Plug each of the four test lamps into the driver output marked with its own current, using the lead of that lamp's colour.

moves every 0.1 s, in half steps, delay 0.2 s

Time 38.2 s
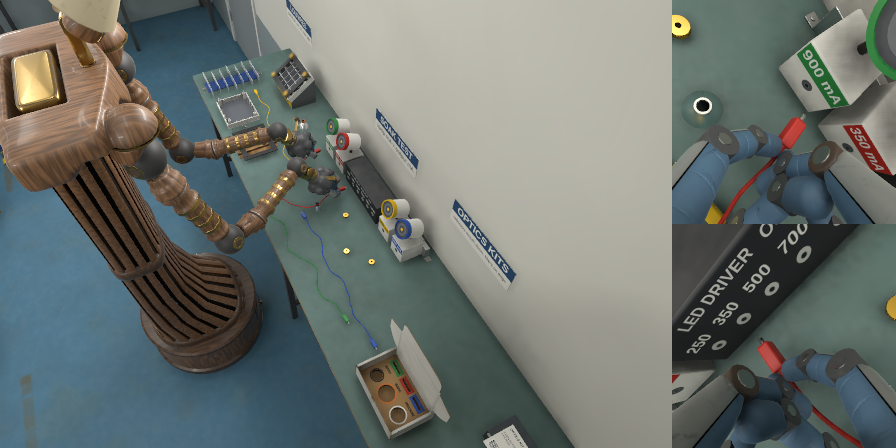C553 R493906604555580526428560466000t500519650i511500675m500476610r490500674e396850500 L466897655548580537564440548000t500481650i513497676m500524610r492495674e329855618

hold
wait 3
R500500500
hold
hold
hold
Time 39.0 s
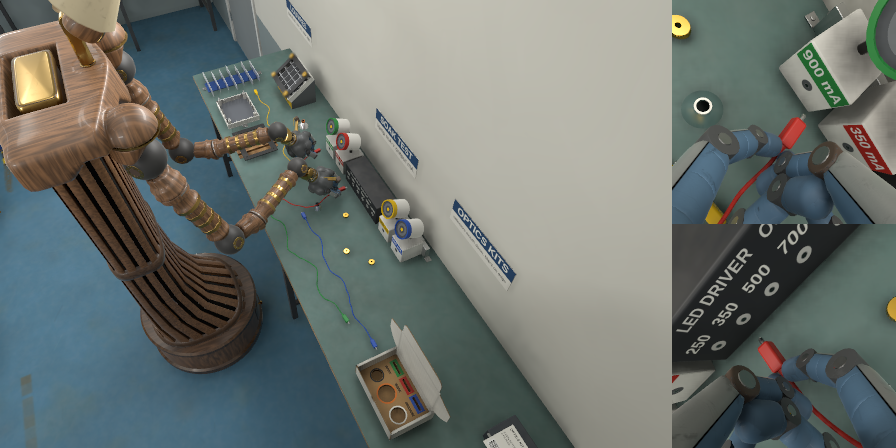C553 R493906605555580526428560466000t500519650i511500675m500476610r490500674e396850500 L466897655548580537564440548000t500481649i513497676m500524610r492495674e329855618

R501498502
R509498506
R512498509500502498500
R510498509
R510496509
R510496509
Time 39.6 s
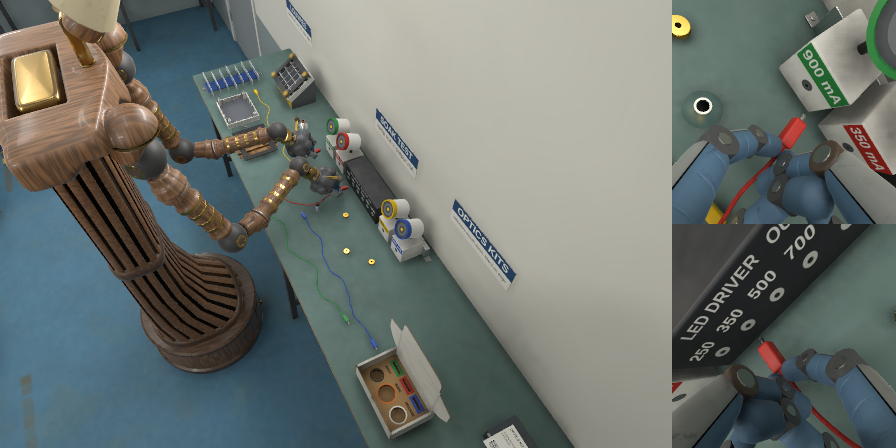C553 R496906606555579525428561467000t500519649i511500675m500476610r490500674e399849501 L466897655548580537564440548000t500481650i513497676m500524609r492495674e329855618

R511498507
R511498507500502498500
R509498506
R507498504500500500500
R508496502
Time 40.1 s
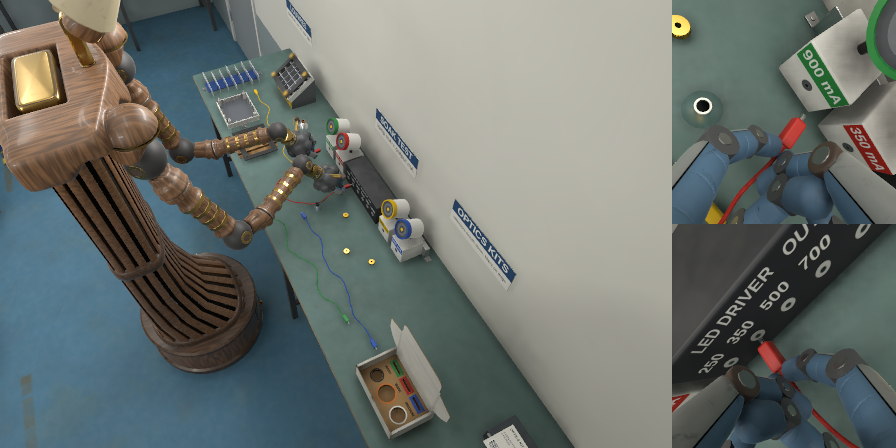C553 R499906609556579525428561468000t500519649i511500675m500476610r490500674e404847503 L466897655548580537564440548000t500481649i513497676m500524610r492495674e329855618

R507498504
R509498504500498500500
R509498504
R508498502
Rt500505496
